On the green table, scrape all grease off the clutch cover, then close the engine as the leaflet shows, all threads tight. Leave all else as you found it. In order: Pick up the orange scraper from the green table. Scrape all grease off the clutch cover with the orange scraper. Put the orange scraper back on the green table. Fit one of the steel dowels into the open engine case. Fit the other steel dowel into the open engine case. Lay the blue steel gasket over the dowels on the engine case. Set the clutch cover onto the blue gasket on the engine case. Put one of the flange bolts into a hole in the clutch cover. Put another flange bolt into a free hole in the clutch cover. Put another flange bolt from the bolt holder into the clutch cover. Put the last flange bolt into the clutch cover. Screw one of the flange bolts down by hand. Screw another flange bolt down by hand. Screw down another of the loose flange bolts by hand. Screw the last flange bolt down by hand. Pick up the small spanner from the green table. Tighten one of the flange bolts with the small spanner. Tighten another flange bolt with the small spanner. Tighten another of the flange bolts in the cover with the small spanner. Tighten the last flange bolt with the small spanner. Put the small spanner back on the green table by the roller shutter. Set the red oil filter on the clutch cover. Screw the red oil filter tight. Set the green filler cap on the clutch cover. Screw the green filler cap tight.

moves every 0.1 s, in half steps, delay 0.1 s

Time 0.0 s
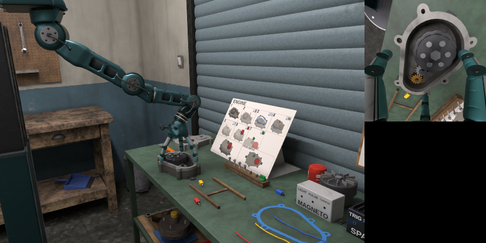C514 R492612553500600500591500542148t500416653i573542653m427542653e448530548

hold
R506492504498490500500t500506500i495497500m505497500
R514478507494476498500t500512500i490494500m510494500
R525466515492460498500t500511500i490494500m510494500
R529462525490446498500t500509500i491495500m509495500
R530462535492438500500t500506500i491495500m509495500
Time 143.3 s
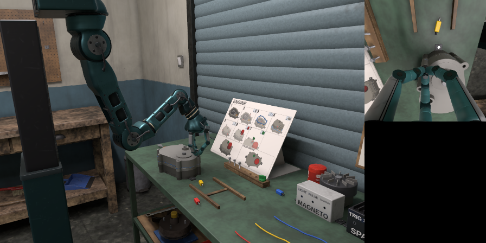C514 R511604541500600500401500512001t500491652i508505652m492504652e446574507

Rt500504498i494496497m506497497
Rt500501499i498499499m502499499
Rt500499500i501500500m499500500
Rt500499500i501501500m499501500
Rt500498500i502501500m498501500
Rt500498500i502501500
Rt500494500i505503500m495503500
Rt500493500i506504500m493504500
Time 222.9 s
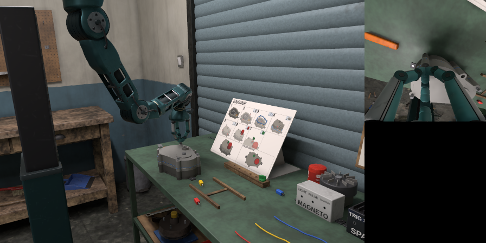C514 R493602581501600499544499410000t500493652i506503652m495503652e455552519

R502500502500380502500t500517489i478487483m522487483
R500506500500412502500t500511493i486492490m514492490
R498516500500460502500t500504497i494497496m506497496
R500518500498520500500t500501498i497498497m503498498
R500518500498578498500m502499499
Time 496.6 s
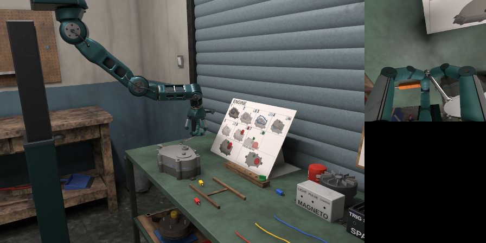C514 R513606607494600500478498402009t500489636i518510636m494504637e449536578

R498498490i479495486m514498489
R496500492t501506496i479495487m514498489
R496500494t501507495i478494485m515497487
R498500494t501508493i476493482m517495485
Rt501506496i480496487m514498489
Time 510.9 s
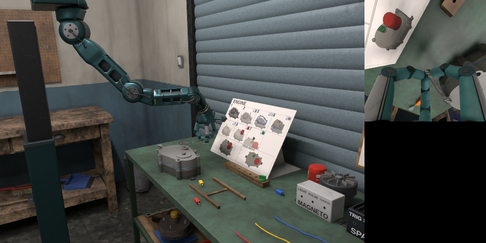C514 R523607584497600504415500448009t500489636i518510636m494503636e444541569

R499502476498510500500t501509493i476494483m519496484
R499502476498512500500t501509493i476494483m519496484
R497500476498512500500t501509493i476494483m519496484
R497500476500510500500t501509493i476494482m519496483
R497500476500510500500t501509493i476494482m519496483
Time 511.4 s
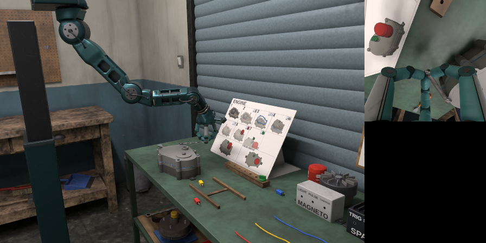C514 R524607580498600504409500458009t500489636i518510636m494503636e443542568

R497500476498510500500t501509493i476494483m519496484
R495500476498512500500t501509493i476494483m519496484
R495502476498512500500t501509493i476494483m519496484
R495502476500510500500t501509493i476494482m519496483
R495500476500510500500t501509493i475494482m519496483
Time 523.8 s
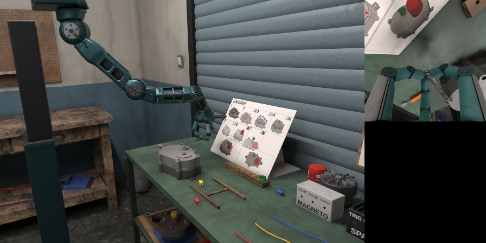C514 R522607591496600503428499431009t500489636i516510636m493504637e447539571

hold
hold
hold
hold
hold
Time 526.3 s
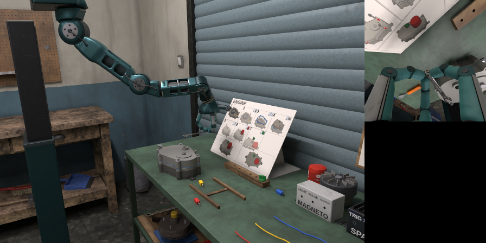C514 R527595583493600504433498426009t500489636i517510636m493504637e453532567

R503510390498510502500
R497512392498510500500
R495514394498512498500
R491518400498510496500
R494520410498508496500
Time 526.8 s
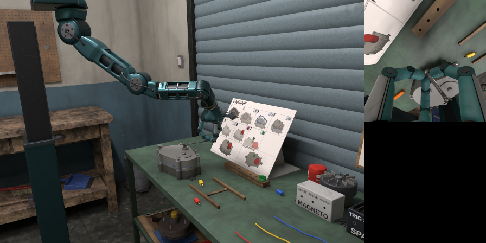C514 R527598554493600504426497433009t500489636i517510636m493504637e454530553

R493528440498506496500
R497530472
R498520492
hold
R500500502
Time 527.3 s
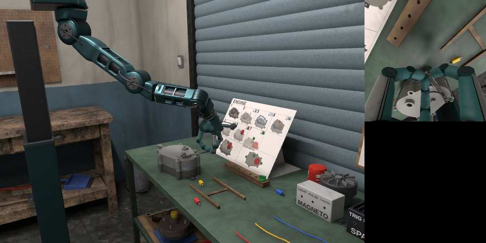C514 R525605540496600503423499436009t500489636i517510636m493504637e454528546

hold
hold
R496504506502494500500
R493508512502488498500
R494506510502490498500
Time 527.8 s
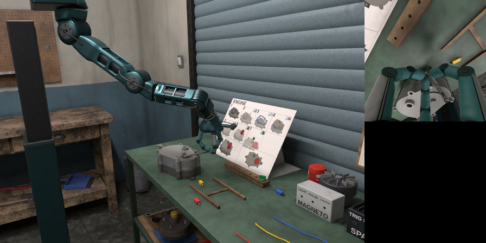C514 R525605540496600503424499435009t500489636i517510636m493504637e454528546

R496502506500496500500
hold
R500500500
hold
hold
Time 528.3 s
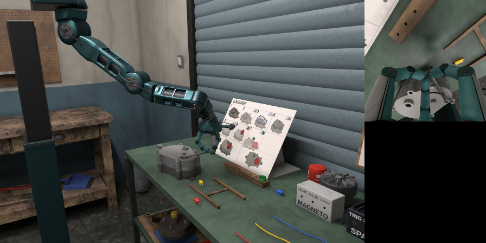C514 R524606542496600503427500432009t500489636i517510636m493504637e453529546

hold
R498498498
R496498496
R492500494
R490502494
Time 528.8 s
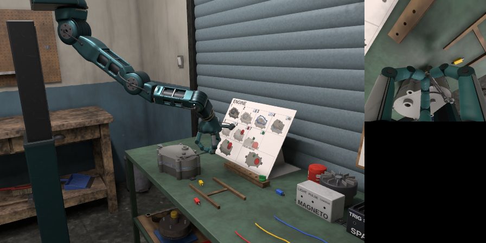C514 R524606541497600504427500432009t500489636i517510636m493504637e453529546

R490500496
R492498496
R492500494
R490502494
R490500494
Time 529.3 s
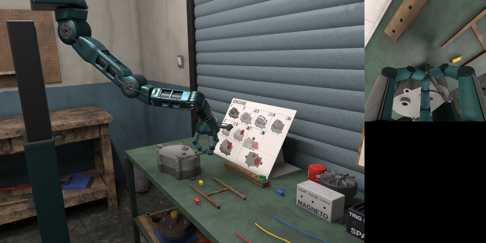C514 R521606540496600504427500432009t500489636i517510636m493504637e450532546

R490498494
R494500496500500502500
R496500498
hold
hold
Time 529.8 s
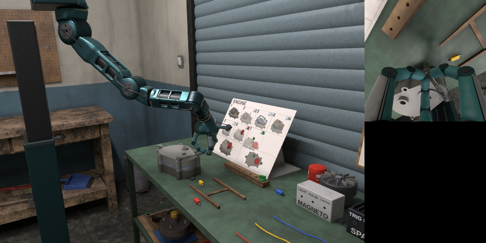C514 R520606539496600504427499432009t500489636i517510636m493504637e448534546

R498502494
R499502488500502500500
R503504476498514500500
R504504466498526500500
R502502462500530500500
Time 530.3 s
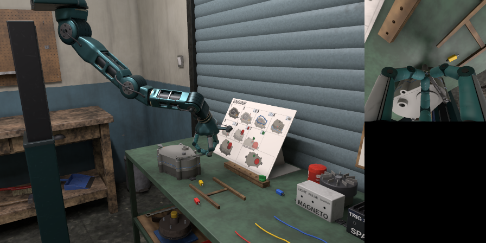C514 R521606536496600503422499437009t500490636i517510636m493504636e449533545

R500500462500532500500
R498500462500534500500
R494500462500532500500
R492500462498532500500
R490502462498532500500
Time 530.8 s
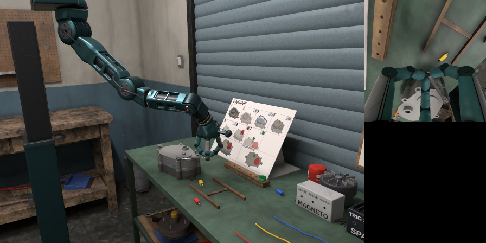C514 R521606526498600505407499464009t500489636i517510636m493504636e447534542

R488502465500532500500
R486500465500532500500t500512490m518491483
R482500465498532500500
R480500467498532500500
R480502469500532500500
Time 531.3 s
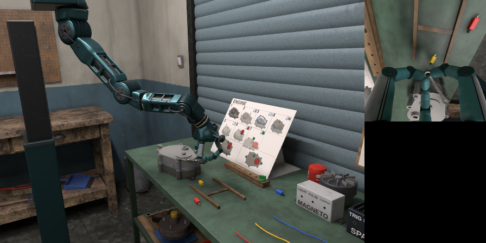C514 R518606516499600505400500498009t500489636i517510637m493504636e442538541

R478502469500532502500
R475500471498534502500
R477500473498530500500
R483500485500518500500
hold
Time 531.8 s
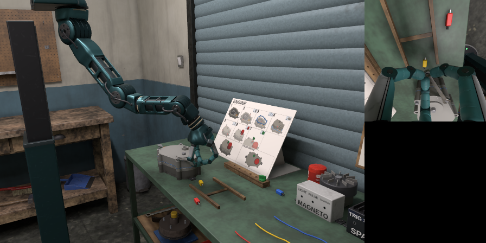C514 R513607509501600505403499525009t500489636i517510637m493504636e438541541

hold
hold
R502498508500494500500i481489484m518491483
R505498512498492500500m518491483
R508498508m518491483
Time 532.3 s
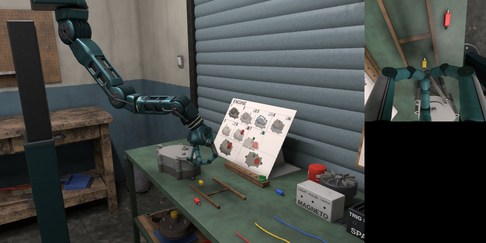C514 R514606510501600505403499525009t500489636i517510636m493504636e437542541

R512498501500496500500m518491483
R518496495m518491483
R520496491m518491483
R520494491m518491483
R516494497500496500500m518491483
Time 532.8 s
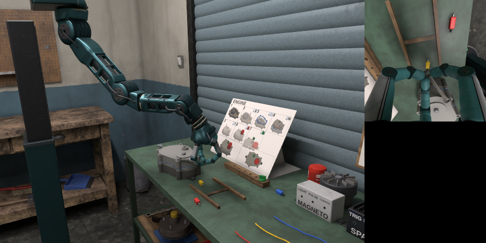C514 R518606509500600505403499523009t500489636i517510636m493504637e442537539

R521496517500480500500m518491483
R526498539500464500500m518491483
R527498551500456500500m518491483
R523498553500454500500m518491483
R519500553502454498500m518491483
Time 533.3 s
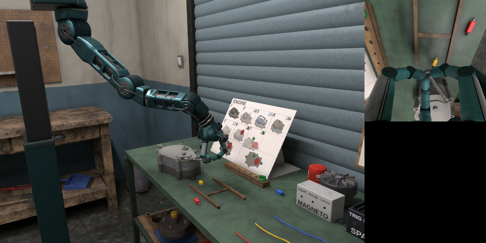C514 R523605517499600504400499496009t500489636i517510636m493504637e447533540

R513500555502456500500m518491483
R509498556500456500500m518492483
R505498556500454500500m518492483
R499500558502454500500m518492483
R495500556502454500500i481488484m518492483
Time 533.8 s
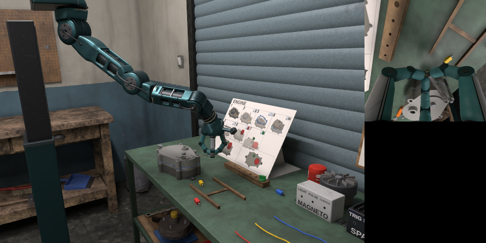C514 R526605533497600503413499451009t500490636i517510636m493504637e453528544

R489500557500454500500i481488484m518492483
R484500551500458500500m518492483
R488500533502474502500m518492483
Rm518492483
R500498500m518492483
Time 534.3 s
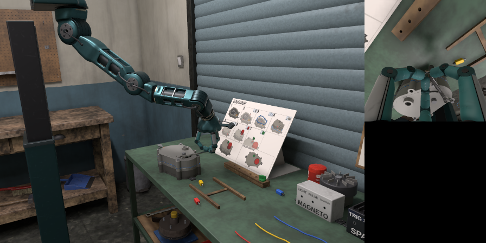C514 R524605544496600503431499428009t500490636i517510636m493504637e453530547

Rm518492483
Rm518492483
Rm518492483
Rm518492483
Rm518492483
Rm518492483
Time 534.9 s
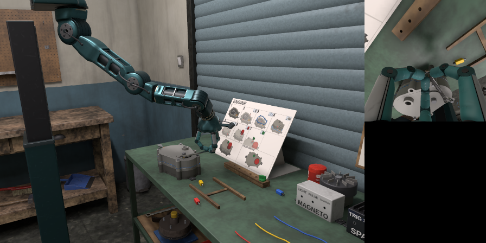C514 R524605543496600503430499428009t500490636i517510636m493504637e453529547

R496502500498496498500m518492483
R492504498498494498500m518492483
R490504498500496500500m518492483
R492500494i481488483m518492483
R490500494i481488483m518492483
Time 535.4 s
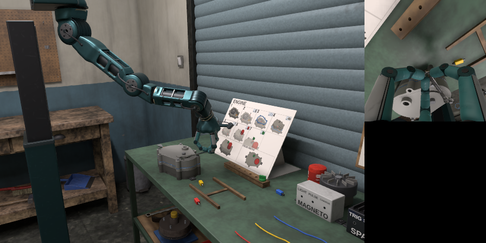C514 R523606543497600502432500426009t500490636i517510636m493504637e452531547

R490500494i481488483m518492483
R490500494i481488484m518492484
R492500494i481488484m518492484
R492500494i481488484m518492484
R492500496i481488484m518492484
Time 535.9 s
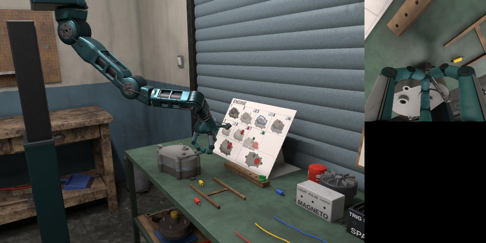C514 R520606542497600503432500426009t500489636i517510636m493504637e449534547

R494500496i481488483m518492483
R494500496i481488483m518492483
Ri481488484m518492484
Ri481488484m518492484
Ri481488483m518492483
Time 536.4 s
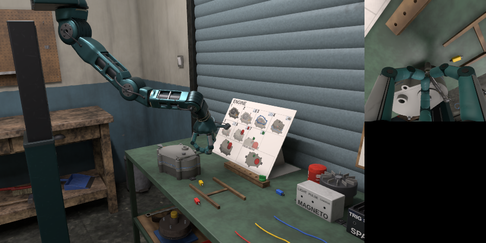C514 R520606541497600503432500426009t500489636i517510636m493504637e448535547

Ri481488483m518492483
Ri481488483m518492483
R498502494m518492484
R501502486t500512491m518492484
R505502474500514500500i481488483m518492483
R506504464500528500500i481488484m518492484
R504504460500534500500m518493484
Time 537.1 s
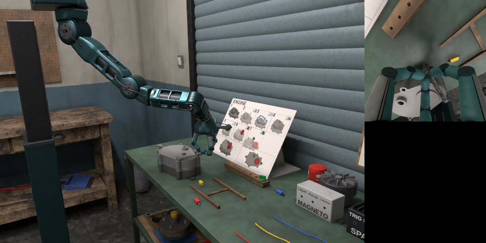C514 R521606537497600503425500434009t500489636i517510636m493504637e449533545

R502502458498534500500i481488483m518493484
R498500458498536500500i481488483m518493484
R496500458500536498500i481488483m517493484
R494500460500534498500i481488483m517493484
R490500460498534500500i481488483m517493484
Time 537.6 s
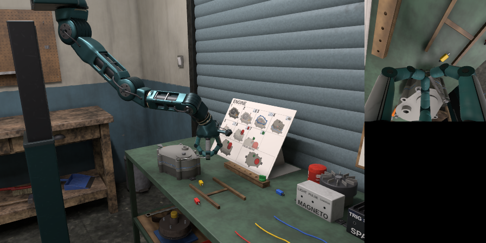C514 R521606527498600504408500460009t500489636i517510636m493504637e447535543

R488500461498534500500i481488483m517493484
R486502461500534500500i481488483m517493484
R482502463500536500500i481488483m517493484
R480500463498536500500i481488483m517493484
R478500465498534500500i481487483m517493484
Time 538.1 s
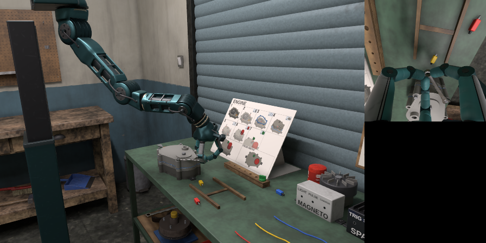C514 R519606518500600504400500493009t500489636i517510636m493504637e442538542

R476500467500534500500i481487482m517493484
R472502467500536500500i481488483m517493484
R473502471500532500500i481488483m517493484
R481502483500520500500i481488483m517493485
Ri481487483m517493485
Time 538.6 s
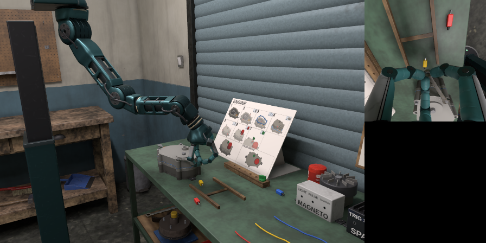C514 R513606510502600504403501524009t500489636i517510636m493504637e437542542

R494500498498500502500i481487483m517493485
Ri481487483m517493485
Rt501512491i481487483m517493485
R496502502i481487483m517493485
R500500506500494500500i481487483m517493485
R504500510502490502500i480487482m517493484
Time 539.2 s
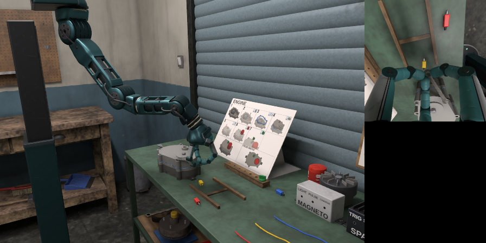C514 R513606509501600504403500526009t500489636i517510636m493504637e437543542

R508500508i480487483m517493485
R512500499i481487483m517493485
R516496493i481487483m517493485
R518496491500498500500t501511491i480487482m517493485
R518494491t501511491i480487482m517493485
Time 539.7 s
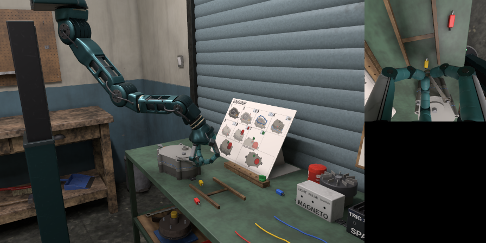C514 R516606510500600505402499522009t500490636i517510636m493504637e440539541

R516494495500496500500t501511491i480487482m517493485
R521496517500480498500t501511491i480487482m517493484
R526498539500464498500t501511491i481487483m517493484
R527498551500456500500t501508494i485490487m514496489
R523498553500454500500t501507495i486490488m512497490
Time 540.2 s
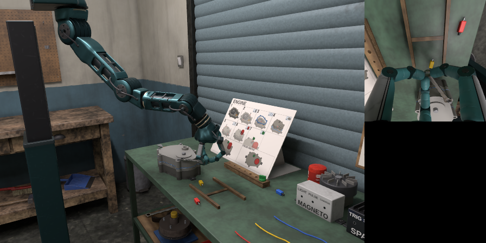C514 R521605512500600504400500507009t500490636i517510636m493504637e445534539

R519500555500454500500t501508494i484489487m513496489
R513500555502454500500t501508494i484489487m513496489
R507498556502454500500i485490488m512497490
R503498556502454500500i485490488m512497490
R499500558500456500500t501507495i485490488m512497490
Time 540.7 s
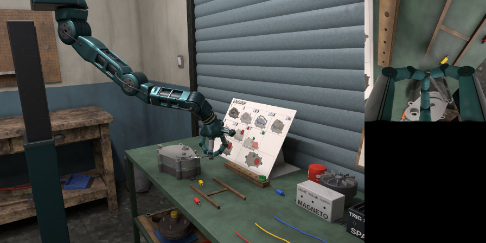C514 R526605527498600504406500465009t500490636i517510636m493504637e451529542

R495498556500456500500i485490488m513497490
R489500557502454500500i485490488m513497490
R486500551502458500500i485490488m513497490
R489500531500474500500i485490488m513497490
R494500510i485490488m513497490
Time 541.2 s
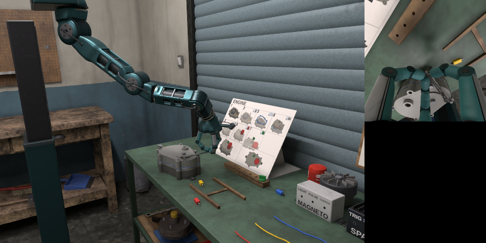C514 R524605542497600503429500430009t500489636i517510636m493504637e452530547

R498498500i485490488m513497490
R500498500502500502500i485490488m513497490
Ri485490488m513497490
Ri485490488m513497490
Rt501507495i485490488m513497490
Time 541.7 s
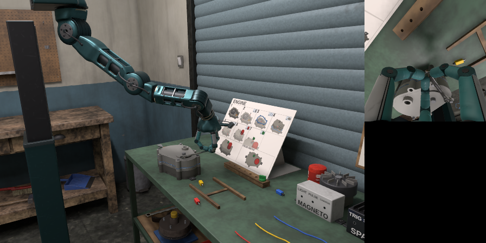C514 R524605543496600503432500427009t500489636i517510636m493504637e453529547

R498500500t501507495i485490488m513497490
Rt501507495i485490488m513497490
Rt501507495i485490488m513497490
R500504496498504500500t501507495i485490488m513497490
R498506494498506500500t501507495i485490488m513497490
R494504494t501507495i485490488m513497490
R492500492t501507495i485490488m513497490
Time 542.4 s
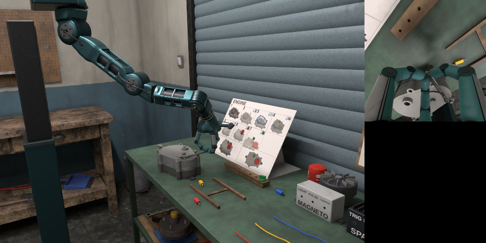C514 R523606543496600503430500428009t500489636i517510636m493504637e452530547

R492500492t501507495i485490488m513497490
R490500494t501507495i485490488m513497489
R490500496t501507495i485490488m513497489
R492500494t501507495i485490488m513497489
R492500494t501507495i485490488m513497489
